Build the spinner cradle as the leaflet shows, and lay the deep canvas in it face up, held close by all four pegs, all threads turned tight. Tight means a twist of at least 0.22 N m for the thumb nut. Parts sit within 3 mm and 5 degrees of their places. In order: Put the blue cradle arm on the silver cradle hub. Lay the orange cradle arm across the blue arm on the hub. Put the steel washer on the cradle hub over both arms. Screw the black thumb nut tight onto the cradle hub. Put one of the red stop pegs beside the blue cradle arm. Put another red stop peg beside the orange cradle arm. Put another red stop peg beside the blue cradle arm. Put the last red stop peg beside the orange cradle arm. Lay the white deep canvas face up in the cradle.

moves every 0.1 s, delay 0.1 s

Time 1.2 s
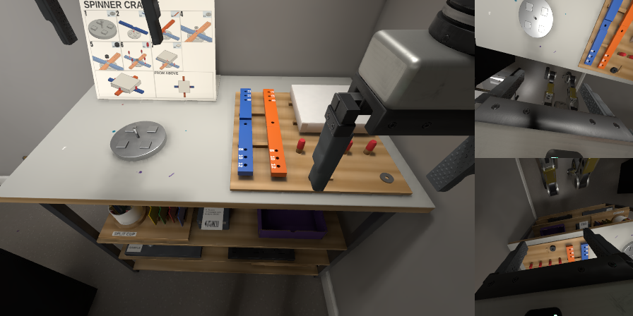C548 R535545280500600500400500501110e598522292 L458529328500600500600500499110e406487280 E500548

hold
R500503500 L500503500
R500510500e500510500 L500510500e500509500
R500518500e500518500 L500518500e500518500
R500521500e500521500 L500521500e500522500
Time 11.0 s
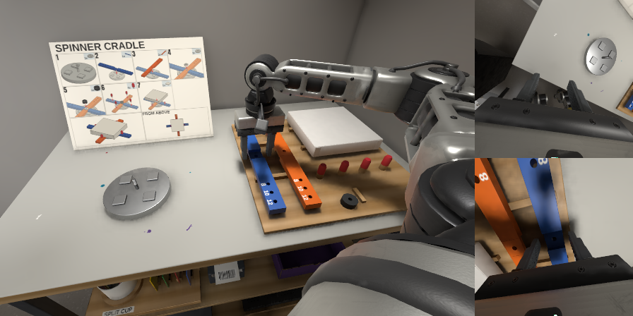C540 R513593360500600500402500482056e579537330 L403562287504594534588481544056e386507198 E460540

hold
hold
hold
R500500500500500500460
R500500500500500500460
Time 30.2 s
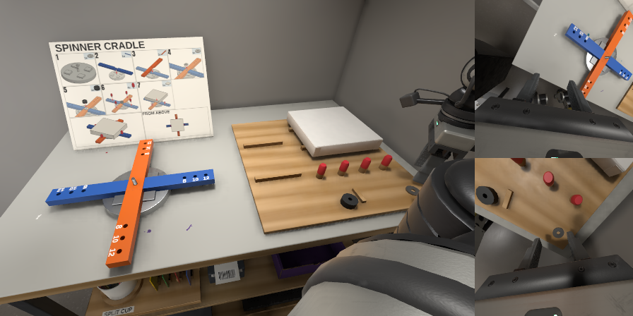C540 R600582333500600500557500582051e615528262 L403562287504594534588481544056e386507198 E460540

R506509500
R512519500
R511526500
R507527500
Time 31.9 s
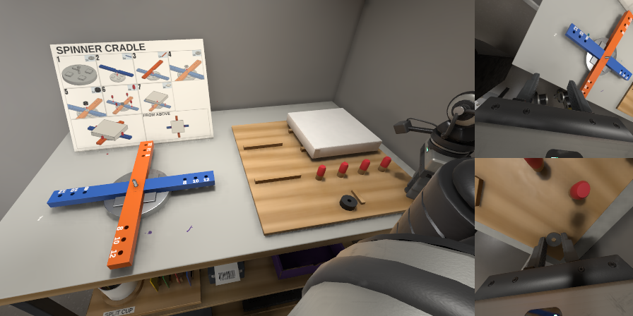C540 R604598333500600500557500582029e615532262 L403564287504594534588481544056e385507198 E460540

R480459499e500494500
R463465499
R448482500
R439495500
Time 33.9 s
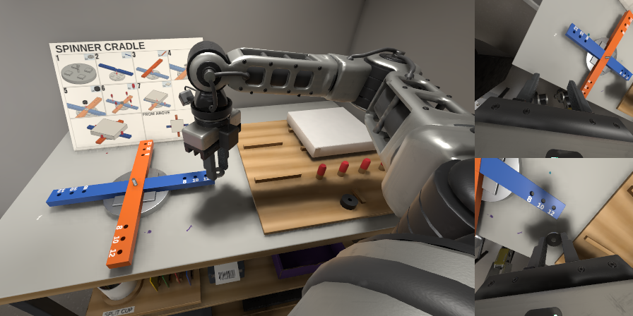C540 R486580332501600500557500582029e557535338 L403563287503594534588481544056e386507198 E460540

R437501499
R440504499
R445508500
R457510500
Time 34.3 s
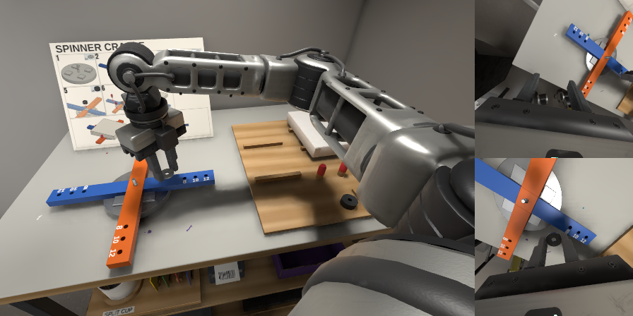C540 R462581332501600500557500582029e530535339 L403563287503594534588481544056e386507198 E460540

R472508500
R485505501
hold
hold
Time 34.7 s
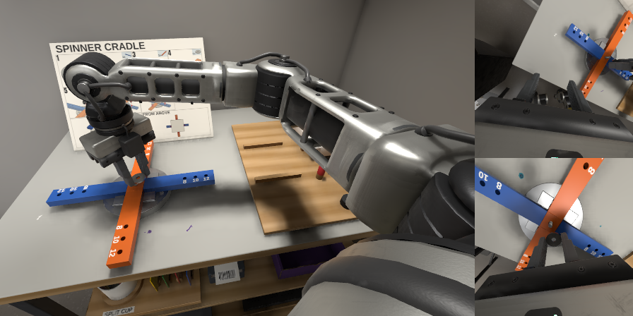C540 R446584332500600500557500582029e517536336 L403563287503594534588481544056e386507198 E460540

hold
R495502504
R490503507500500501500
R489503506
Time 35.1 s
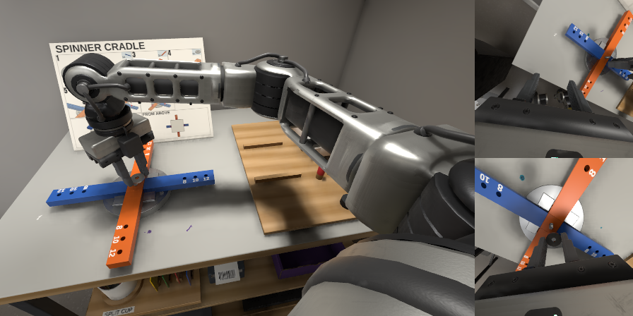C540 R445585332500600500557500582029e516536336 L403563287504594534588481544056e385507198 E460540

R492502505
R496503503501500500500
R499505502
R500506500
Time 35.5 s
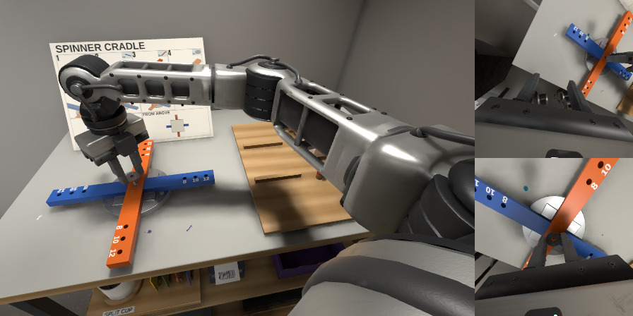C540 R441586335499600500557500582029e514537335 L403563287504594534588481544056e386507198 E460540

R500506500
hold
R500501500
R500500500
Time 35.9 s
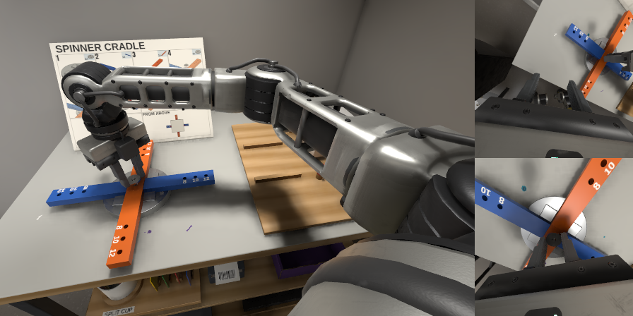C540 R441588335499600501557500582029e514538335 L403563287504594534588481544056e386507198 E460540

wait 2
R500504500
R500507500
R500507500
R500505500
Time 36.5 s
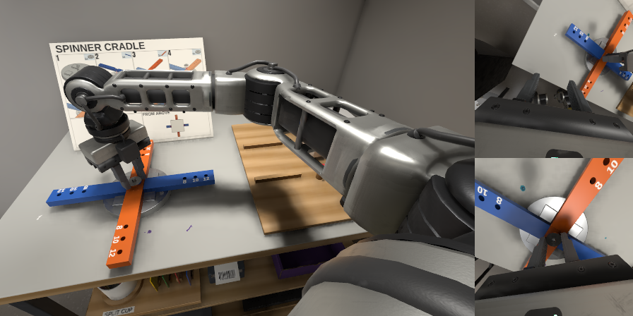C540 R441590335499600501557500582029e514538335 L403563287504594534588481544056e386507198 E460540

R500504500
R500503500
hold
hold
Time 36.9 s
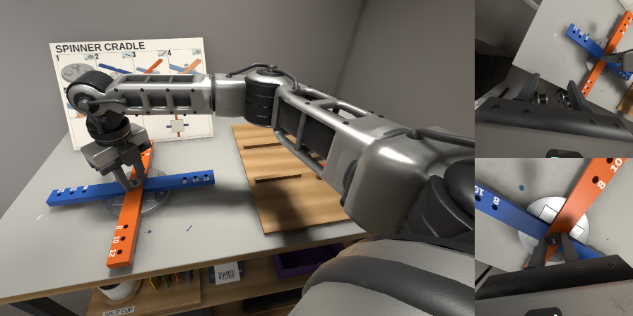C540 R441592335499600501557500582029e514539335 L403563287504594534588481544056e386507198 E460540

hold
R500500500500500500521
hold
hold
hold
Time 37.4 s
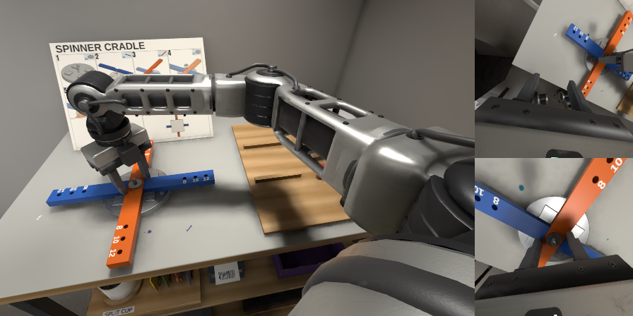C540 R441592335499600501557500582050e514539335 L403563287504594534588481544056e386507198 E460540

R500493500 L502501500
R500481500 L505502500
R508471500500497500500 L509503500500502501500
R523467498500492500500 L514505500501503502500
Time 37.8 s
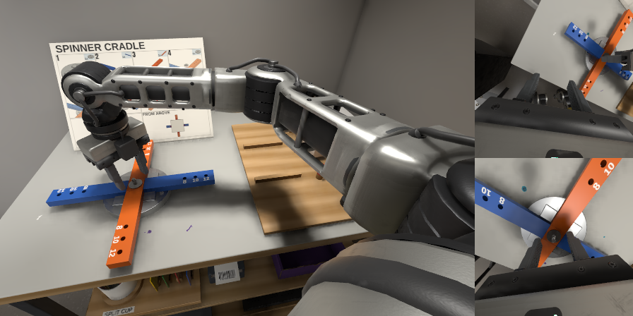C540 R441587335499600501557500582050e514538335 L404563287504594534588481543056e386507198 E460540

R540473497500486500500 L519507500501503502500
R553487496500482500500 L524508500500504503500
R560498496500479499500 L526509501500504503500e503492513
R563501495499478499500 L527510501500504503500
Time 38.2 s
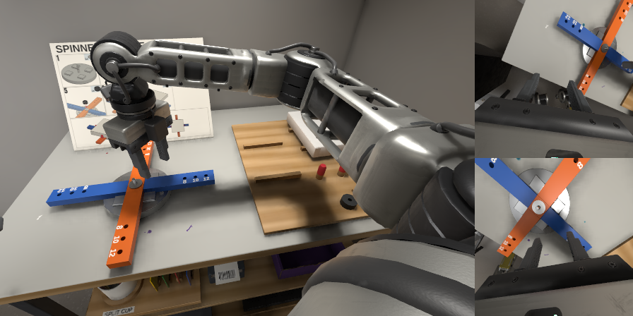C540 R457578334499600501541499591050e529534339 L412566287502594534591484539056e386506201 E460540

R563501494499478499500 L527510500500505503500
R563501494499479499500 L527511500500505504500
R562501495500479499500 L527510501500504504500
R563501495500478499500 L528510501500504503500
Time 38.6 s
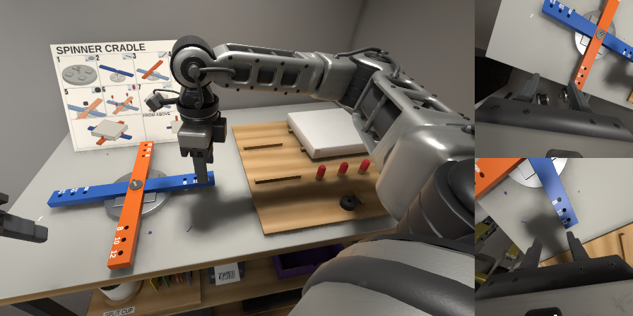C540 R487579331499600501506499600050e555535339 L425572287499594534594490532056e388504208 E460540

R563501495499478499500 L528510501500505503500
R563501495499478499500 L527510500499505503500
R563502495499478499500 L526509500499505503500e512494523
R562502495500479500500 L525509500500504503500
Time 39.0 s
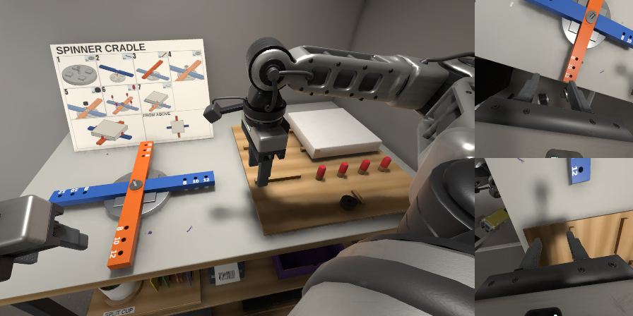C540 R514579328499600500473499596050e583534327 L437576288497594534597494525056e391502218 E460540

R562503495500479500500 L523508500500504503500
R562505495500478499500 L520507501500503502500
R559507495500479499500e535495435 L516506501500502501500
R553507496500481499500e526499440 L512505500500502501500
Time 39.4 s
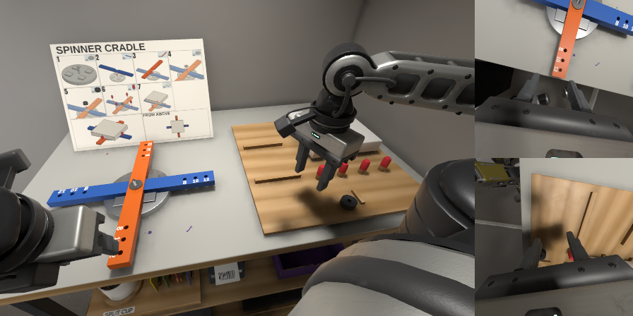C540 R538580326499600500448499585050e606529301 L445579288495594534598498521056e396500227 E460540

R542507496500485499503 L509503500500502501500
R529506498500490499500 L506502500500501501500
R516503499500494499500 L503502500500501501500
L501501500
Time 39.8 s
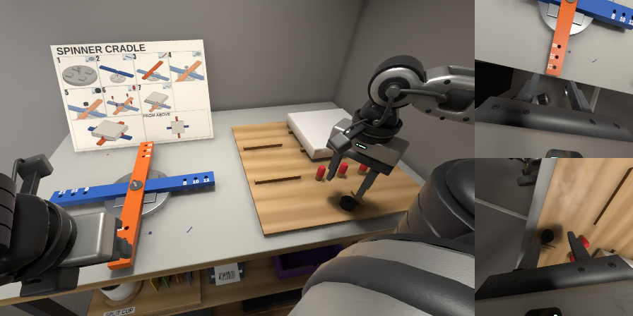C540 R557584325499600501429499571053e614529280 L450582288494594534598500518056e399501231 E460540

R501500500
hold
hold
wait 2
R504506499e501507495 L499507503e500508501
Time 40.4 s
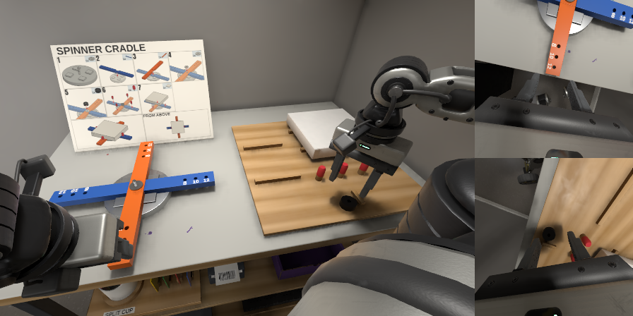C540 R558584325500600500429500570053e614529279 L450582288494594534598500518056e399501232 E460540

R508512499 L499515506e501512505
R510517499 L499520508
R510521499 L498521509
R507523499 L497523508
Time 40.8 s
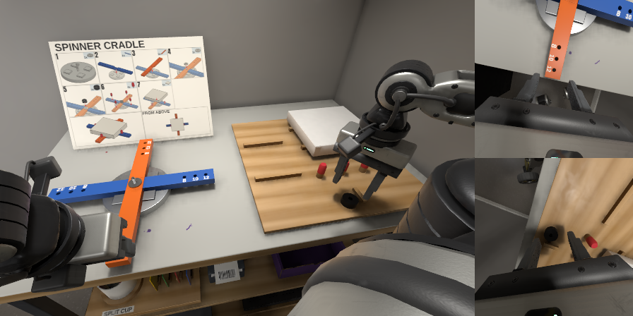C540 R561586324500600500429500570053e614529276 L450585290494594534598500518056e400502234 E460540

R503521500 L498523508
R501516500 L499519507
R500511500 L499513505
L499506502
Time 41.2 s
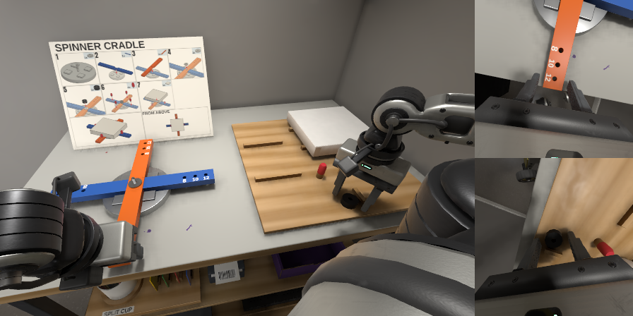C540 R563595324500600500429500570053e614528275 L449594293494594534598500518056e400509238 E460540

hold
R500500500
hold
R500500500499500500460 L500500500500500500460
R500500500499500500460 L500500500500500500460
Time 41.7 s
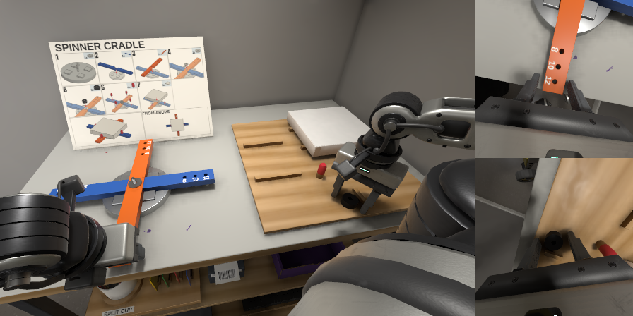C540 R563597324500600500429500570053e614528276 L449596294494594534598500518056e400510239 E460540

R500500500500500500465 L500500500500500500460
hold
R500498500
R500488500
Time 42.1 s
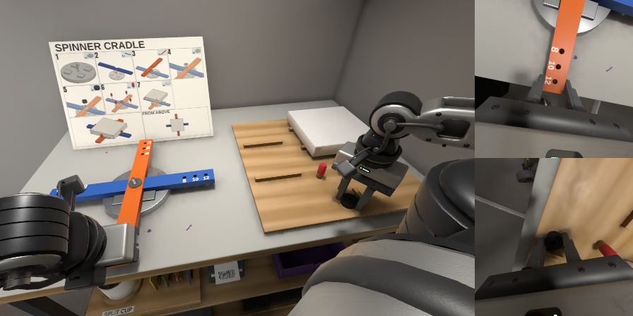C540 R563597324500600500429500570032e614528276 L449596294494594534598500518036e400510239 E460540

R497476500e502503496
R486465501500495500500e500505508
R473461503500489500500e495503527
R457474505499482500500e489503549
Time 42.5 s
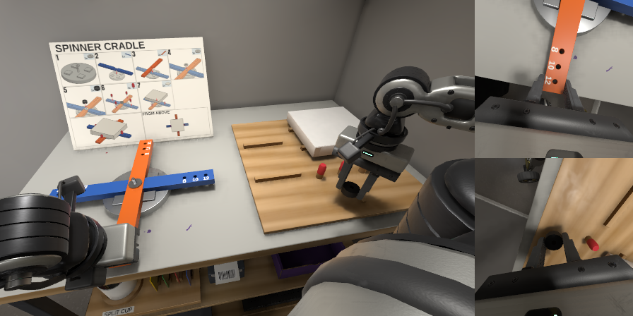C540 R558585324500600501425499566032e614529276 L448596294494594534598500518036e400510239 E460540

R445491506499477500500e479505565
R439499507500475500500
R438500506500475500500
R438500506500476501500
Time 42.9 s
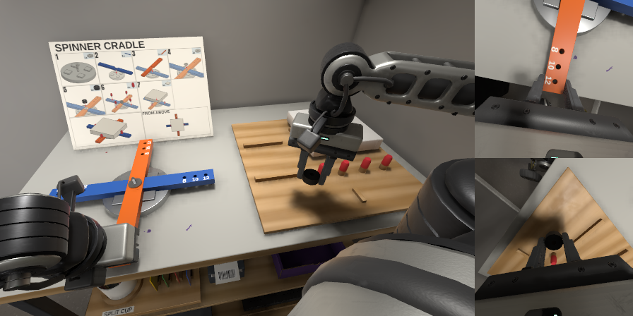C540 R538580327500600500409500542032e606530302 L449596294494594534598500518036e400510239 E460540

R439500506500476501500
R439499506500475501500
R438500506500475501500e441504540
R439500506501475501500
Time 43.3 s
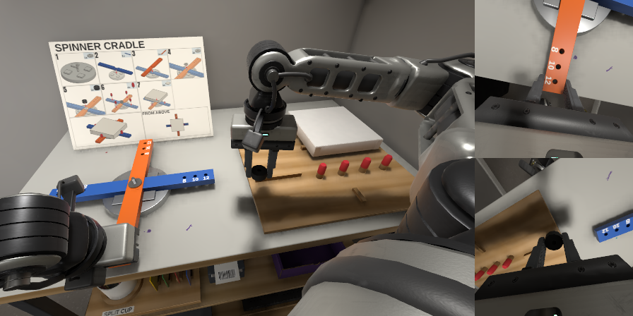C540 R508580330500600499400500501032e583534327 L449596294494594534598500518036e400510239 E460540

R439500507501475501500
R439500507500475500500
R439500506500475500500
R439500506501475501500
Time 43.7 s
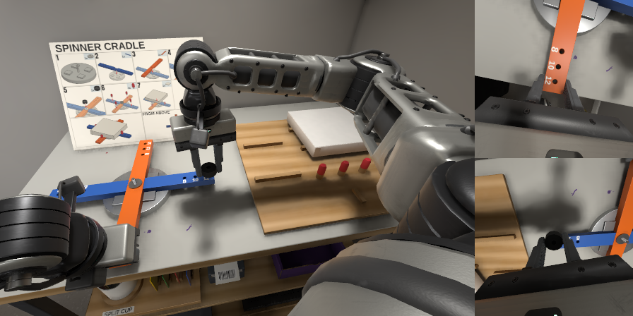C540 R482580333501600499407500464032e556536338 L449596294494594534598500518036e400510239 E460540

R439500507501475501500
R439500507500475501500
R440502507500476501500
R445505507501478501500
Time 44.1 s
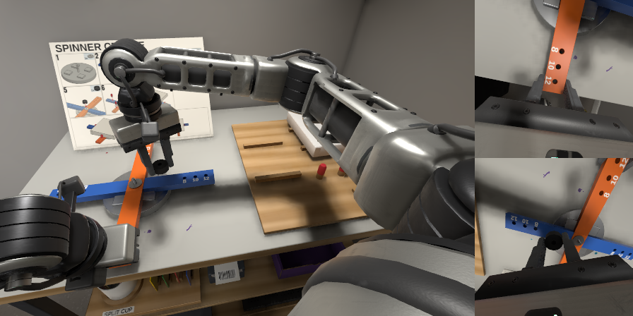C540 R455581336500600499426499433032e530536339 L449596294494594534598500518036e400510239 E460540

R453507506501480501500
R466507505501485501500
R479505504501491501500
R491502503
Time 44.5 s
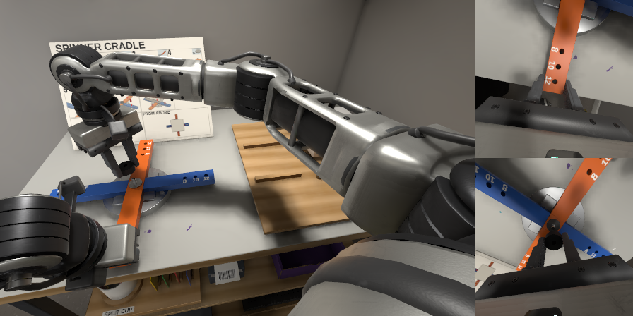C540 R437583337500600500446500416032e510535333 L449596294494594534598500518036e400510239 E460540

hold
R500500501500500500500
hold
hold
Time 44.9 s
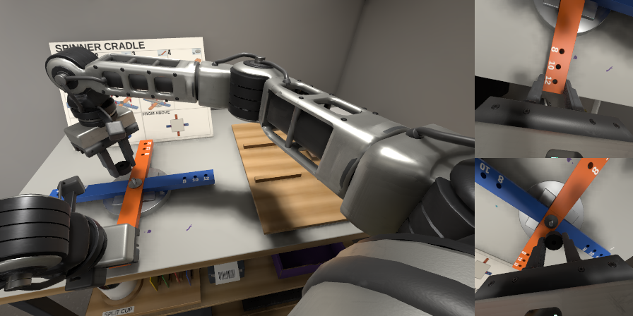C540 R436584338500600500448500415032e507535332 L449596294494594534598500518036e400510239 E460540

R507501496
R513503492
R514504492
R511503494
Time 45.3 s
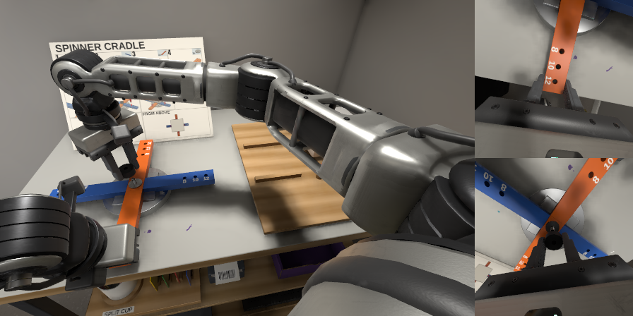C540 R438584336500600500448500415032e510536334 L449596294494594534598500518036e400510239 E460540

R506504497
R501506499
R500507500
R500506500
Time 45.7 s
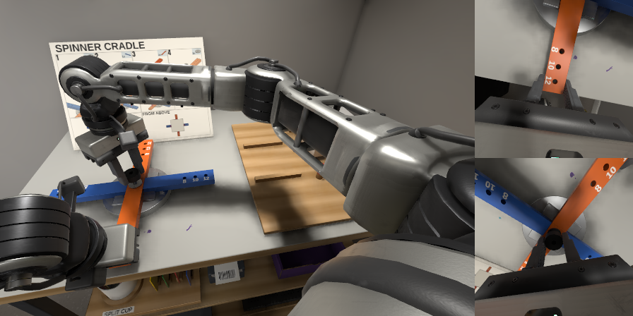C540 R441587335500600500448500415032e513537335 L449596294494594534598500518036e400510239 E460540

R500503500
hold
hold
R500502500
R500504500
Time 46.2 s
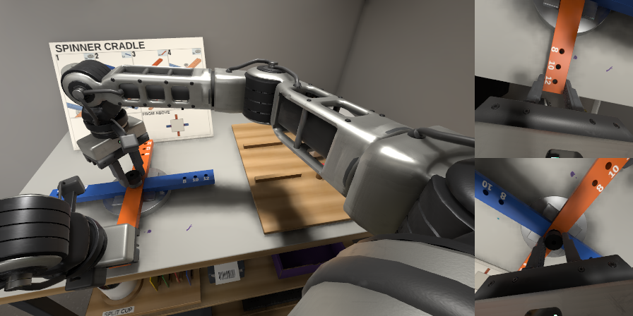C540 R441588335500600500448500415032e513538335 L449596294494594534598500518036e400510239 E460540

R500505500
R500503500
hold
hold
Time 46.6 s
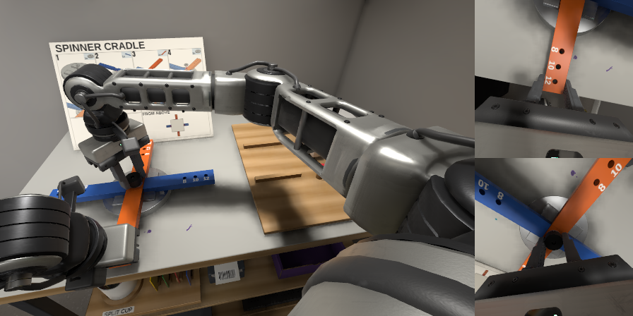C540 R441589335499600500448500415032e513539335 L449596294494594534598500518036e400510239 E460540

R500500500500523500500
R500500500500546500500
R500500500500554500500
R500500500499555500500
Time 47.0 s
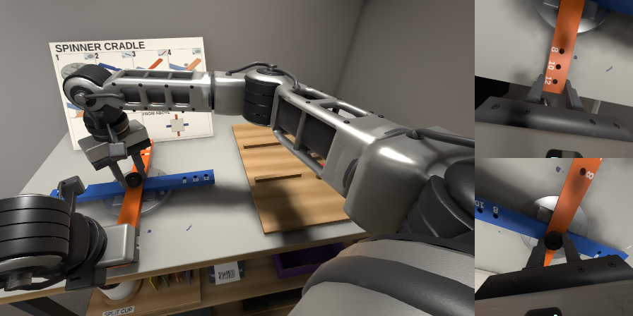C540 R441590335500600500423500437032e513539335 L449596294494594534598500518036e400510239 E460540

R500500500499556500500
R500500500500556500500
R500500500499555500500
R500500500499555500500
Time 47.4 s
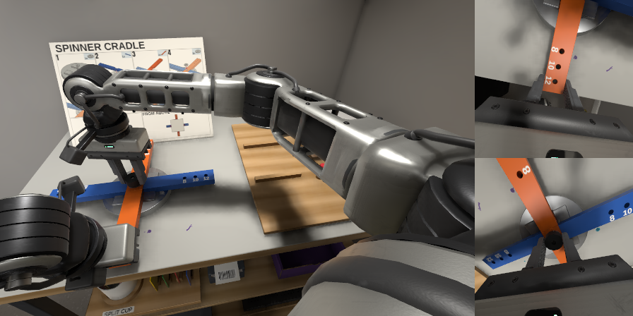C540 R441590335500600500401500514032e513540335 L449596294494594534598500518036e400510239 E460540

R500500500500555500500
R500500500500556500500
R500500500499556500500
R500500500500555500500
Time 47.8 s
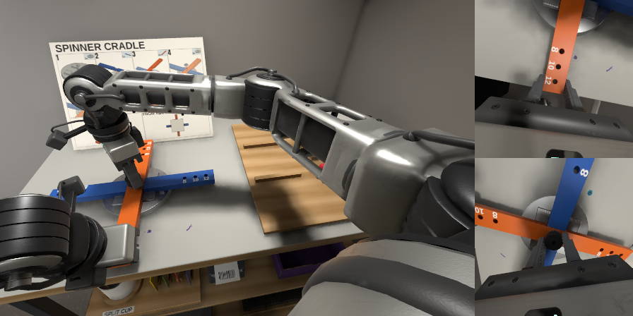C540 R441590335500600500444500583032e513541334 L449596294494594534598500518036e400510239 E460540

R500500500500555500500
R500500500500556500500
R500500500500556500500
R500500500500555500500e501501500
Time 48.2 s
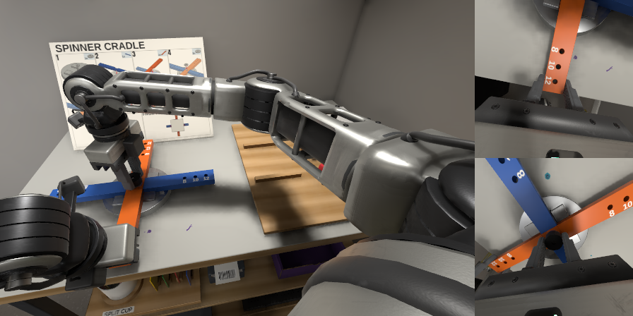C540 R441590335500600500513500599032e513542334 L449596294494594534598500518036e400510239 E460540

R500500500500555500500
R500500500500555500500
R500500500500556500500
R500500500500556500500
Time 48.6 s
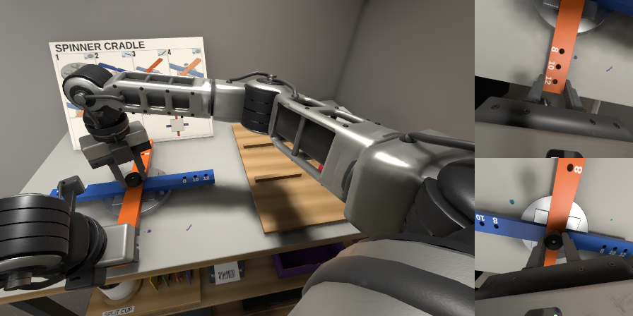C540 R441590334500600500582500558032e513543334 L449596294494594534598500518036e400510239 E460540

R500500500500555500500
R500500500500555500500
R500500500500556500500
R500501500500556500500
